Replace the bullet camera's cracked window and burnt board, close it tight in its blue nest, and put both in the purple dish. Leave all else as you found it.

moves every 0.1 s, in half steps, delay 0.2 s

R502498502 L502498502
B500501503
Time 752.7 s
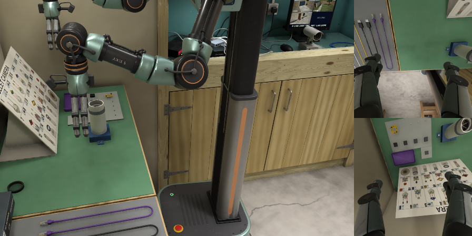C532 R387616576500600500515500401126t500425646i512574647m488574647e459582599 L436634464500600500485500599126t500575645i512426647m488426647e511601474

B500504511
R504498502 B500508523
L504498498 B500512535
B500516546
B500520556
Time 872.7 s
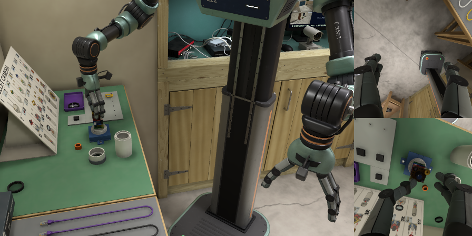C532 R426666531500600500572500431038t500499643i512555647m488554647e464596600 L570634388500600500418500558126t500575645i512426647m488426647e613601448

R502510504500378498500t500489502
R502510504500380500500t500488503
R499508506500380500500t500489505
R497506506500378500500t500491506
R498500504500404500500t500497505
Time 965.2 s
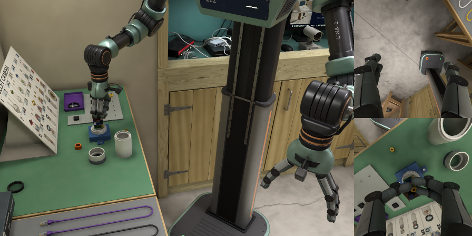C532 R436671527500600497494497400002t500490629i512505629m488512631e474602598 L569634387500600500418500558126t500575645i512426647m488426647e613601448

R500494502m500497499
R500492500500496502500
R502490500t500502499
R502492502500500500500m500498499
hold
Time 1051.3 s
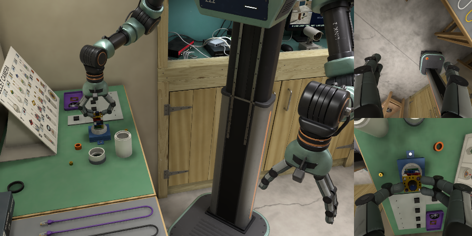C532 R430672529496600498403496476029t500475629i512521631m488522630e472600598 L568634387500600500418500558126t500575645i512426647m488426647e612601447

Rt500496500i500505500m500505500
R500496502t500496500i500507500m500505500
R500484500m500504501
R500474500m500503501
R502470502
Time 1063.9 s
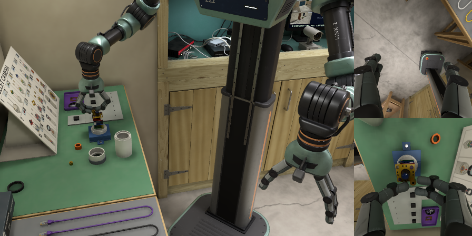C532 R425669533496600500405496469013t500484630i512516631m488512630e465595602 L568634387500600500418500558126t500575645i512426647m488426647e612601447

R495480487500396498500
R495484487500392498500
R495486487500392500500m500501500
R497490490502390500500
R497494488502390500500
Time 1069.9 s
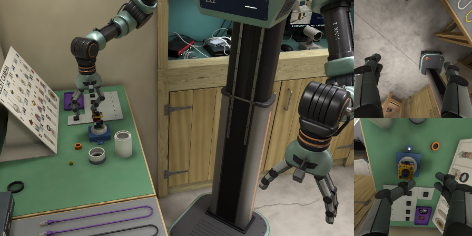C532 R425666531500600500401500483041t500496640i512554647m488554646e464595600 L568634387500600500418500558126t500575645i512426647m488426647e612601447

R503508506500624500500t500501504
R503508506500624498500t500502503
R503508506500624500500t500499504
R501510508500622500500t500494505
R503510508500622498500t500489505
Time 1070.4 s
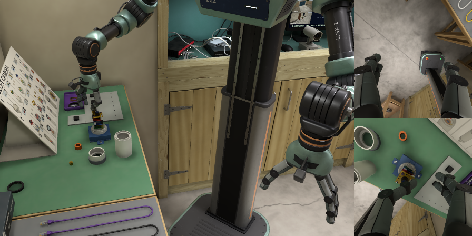C532 R426666532500600499438500579035t500502642i512554647m488554646e463594601 L569634386500600500418500558126t500575645i512426647m488426647e612601447

R503508508500614498500t500483505
R503498508500576498500t500480504
R504490504t500479503
R502490500500506500500
R502492500t500503498
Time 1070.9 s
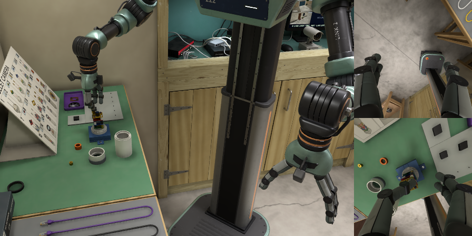C532 R426665533500600500519500598047t500490645i512554647m488554646e463593602 L568634387500600500418500558126t500575645i512426647m488426647e612601447

Rt500514497
Rt500516497
hold
Rt500505499
hold
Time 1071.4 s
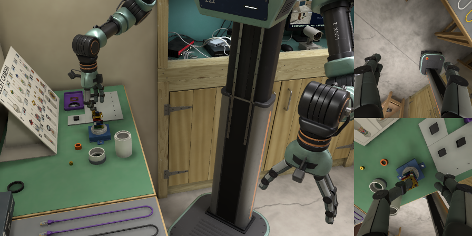C532 R426664532500600500520500598043t500494643i512554647m488554646e462592602 L568634386500600500418500558126t500575645i512426647m488426647e612601447

hold
hold
Rt500501500
hold
hold
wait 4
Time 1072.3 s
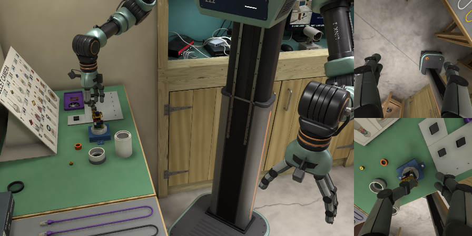C532 R426664532500600500520500598039t500498642i512554647m488554646e462592602 L568634387500600500418500558126t500575645i512426647m488426647e612601447

R500500502500454500500
R500502502500406500500
R498502500500384500500
R498500500500382500500
R498498500500382500500
R500498500500382500500
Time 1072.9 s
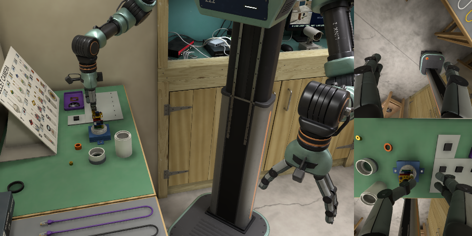C532 R425665532500600500449500586039t500498642i512554647m488554646e462593602 L568634387500600500418500558126t500575645i512426647m488426647e612601447

R500498498500380500500
R500498498500380500500
R502498498500382500500
R502498498500382500500
R502498498500380500500
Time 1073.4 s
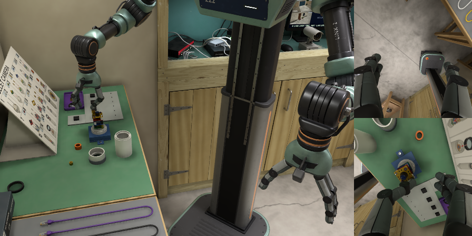C532 R425665532500600500400500499039t500498642i512554647m488554646e463594601 L568634387500600500418500558126t500575645i512426647m488426647e612601447

R502498500500384500500
R504500500500384500500
R504500500500380500500
R506498501500380500500
R504498500500380500500
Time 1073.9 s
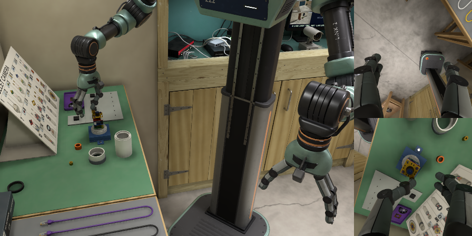C532 R426665531500600500452500412039t500498642i512554647m488554646e463594600 L568634387500600500418500558126t500575645i512426647m488426647e612601447

R504498502500382500500
R504498502500380500500
R506498503500382500500
R504498502500380500500
R504498504500380500500
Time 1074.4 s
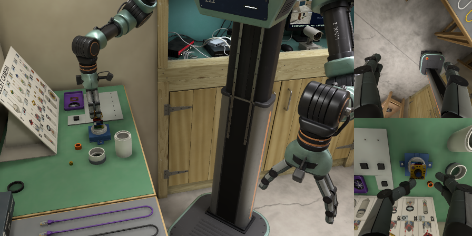C532 R426665531500600500552500415039t500498642i512554647m488554646e464594601 L568634387500600500418500558126t500575645i512426647m488426647e612601447

R504498504500380500500
R504498504500382500500
R502498504500382500500
R500498504500382500500
R500498504500382500500
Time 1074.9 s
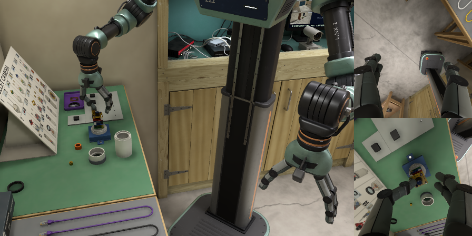C532 R427665532500600500600500504039t500498642i512554647m488554646e463594601 L568634387500600500418500558126t500575645i512426647m488426647e612601447

R500498504500382500500
R502506504500414500500
R502516502498460500500
R502516500
R504508502500502500500t500498501
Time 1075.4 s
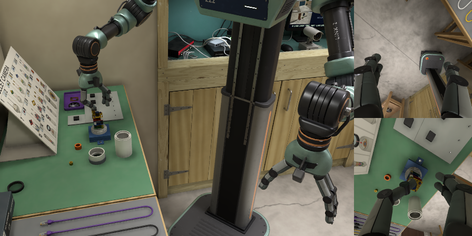C532 R426666532500600500566500575037t500499641i512554647m488554646e464594601 L568634387500600500418500558126t500575645i512426647m488426647e612601447

R504508502502536500500t500495502
R504508502500580500500t500493503
R504506500500612500500t500491504
R504506500500620498500t500488506
R502506500500622498500t500488507
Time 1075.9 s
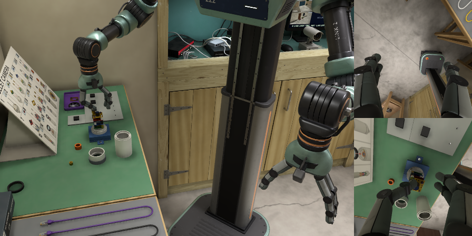C532 R427666532499600500592501539037t500499640i512554647m488554646e464595601 L568634387500600500418500558126t500575645i512426647m488426647e612601447

R500506498498622500500t500490506
R498508500500622500500t500491506
R498510500500622500500t500492506
R496510502500620500500
R496510502498622500500
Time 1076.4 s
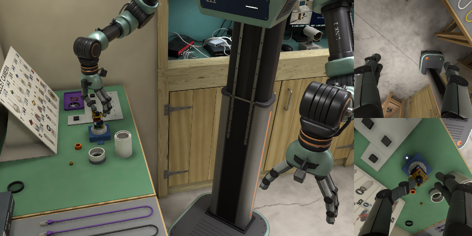C532 R427666531500600500585500448039t500498642i512554647m488554646e465595600 L568634386500600500418500558126t500575645i512426647m488426647e612601447

R496512504498624498500
R495512506500624498500t500491504
R497512506500624498500t500491503
R497512506500622500500t500491502
R499512508500622500500t500491502
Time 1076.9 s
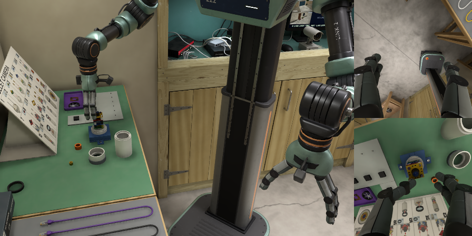C532 R426666530500600500486500401039t500498643i512554647m488554646e464596599 L568634386500600500418500558126t500575645i512426647m488426647e612601447

R499510508500622498500t500491503
R501508508500622498500
R501508508500622500500t500491506
R503508508500622500500t500495505
R503508508498622500500t500497505
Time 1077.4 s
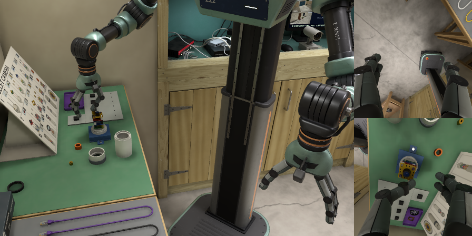C532 R425666531500600500411500454040t500497641i512554647m488554646e464596599 L568634386500600500418500558126t500575645i512426647m488426647e612601447

R503508508498622500500t500498504
R501508508500622498500t500495505
R501510508500622498500t500492505
R501510508500622498500t500488506
R503510508500620500500t500485505
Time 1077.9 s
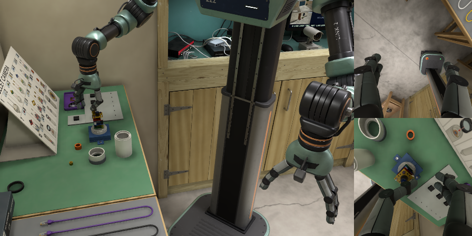C532 R425666531500600499423500564036t500501642i512554647m488554646e463594601 L568634386500600500418500558126t500575645i512426647m488426647e612601447

R503510508500624500500t500482505
R506510505500624498500t500481505
R506504503500600498500t500481505
R504492500500558500500t500483505
R504488498t500487506
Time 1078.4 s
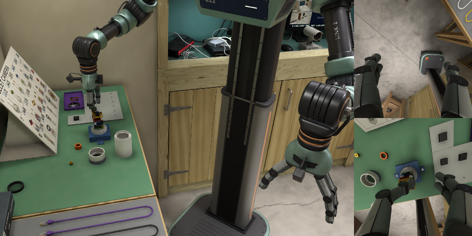C532 R426666533500600500512500599042t500494642i512554647m488554646e463594601 L568633387500600500418500558126t500575645i512426647m488426647e612601447

R502490498t500501502
Rt500513497
Rt500514495
Rt500510496
Rt500505498
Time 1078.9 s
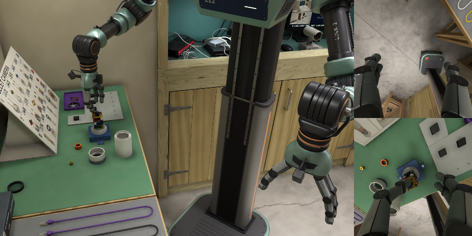C532 R426664532500600500520500598044t500492644i512554647m488554646e463593602 L568634386500600500418500558126t500575645i512426647m488426647e612601447

Rt500503499
hold
hold
hold
hold
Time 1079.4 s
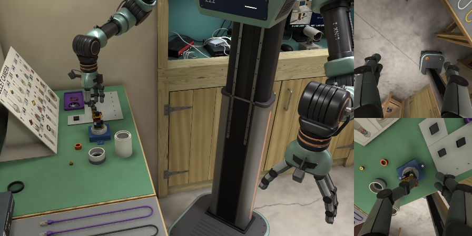C532 R426664532500600500520500598039t500498642i512554647m488554646e463593602 L568634387500600500418500558126t500575645i512426647m488426647e612601447

hold
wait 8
R502500500500454500500
R500502500500406500500
R498502502500384500500
R498500502500382500500
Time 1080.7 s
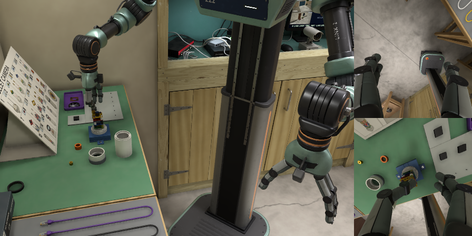C532 R426665532500600500489500599039t500498642i512554647m488554646e463593602 L568634387500600500418500558126t500575645i512426647m488426647e612601447

R498498500500380500500
R500498498500380500500
R500498498500382500500
R500498498500380500500
R502498498500380500500
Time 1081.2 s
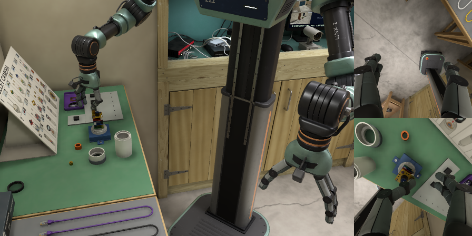C532 R425665532500600500408500540039t500498642i512554647m488554646e463593601 L568634387500600500418500558126t500575645i512426647m488426647e612601447

R502498498500380500500
R502498500500380500500
R502498500500382500500
R504500500500382500500
R504500498500382500500
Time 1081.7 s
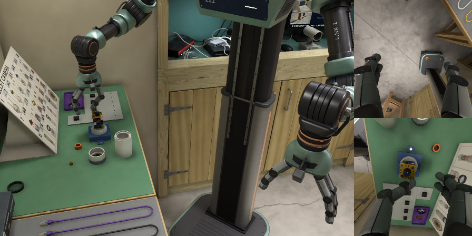C532 R425665531500600500421500439039t500498642i512554647m488554646e463594600 L568634387500600500418500558126t500575645i512426647m488426647e612601447

R504498500500382502500
R504498500500382502500
R506498503500380500500
R506498503500380500500
R504498504500380500500
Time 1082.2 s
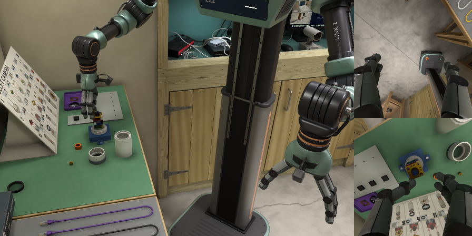C532 R426665531500600500513500401039t500498642i512554647m488554646e464595600 L568634387500600500418500558126t500575645i512426647m488426647e612601447

R504498504500380500500
R504498504500382500500
R504498502500380502500
R502498502500380502500
R502498504500380500500
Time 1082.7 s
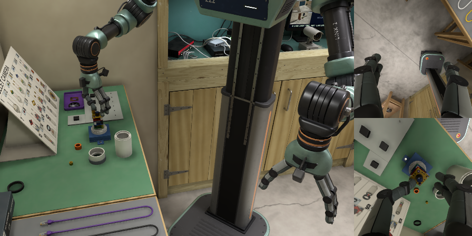C532 R427665531500600500592500462039t500498642i512554647m488554646e464594601 L568634387500600500418500558126t500575645i512426647m488426647e612601447

R501498506500380500500
R500498504500382500500
R500498504500382500500
R500506502500416500500
R502516502500460500500
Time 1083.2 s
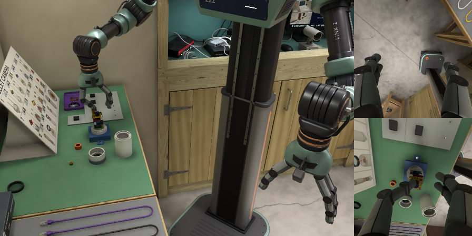C532 R427665532500600500579500562039t500498642i512554647m488554646e463593602 L568634387500600500418500558126t500575645i512426647m488426647e612601447

R504514500
Rt500499501
R504508504500534500500t500497502
R504508502500580500500t500495503
R506508503500610500500t500493504
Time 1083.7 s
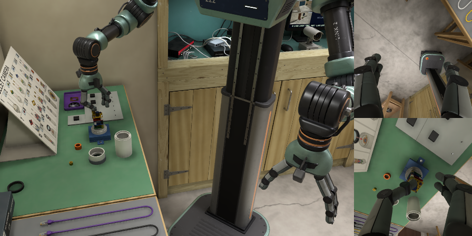C532 R426666532500600500567500574037t500500641i512554647m488554646e464595601 L568634387500600500418500558126t500575645i512426647m488426647e612601447

R506508501500622498500t500491505
R504508500500624498500t500489506
R502508500500622498500t500489506
R500510500500620500500t500489506
R500510502500620500500t500490506
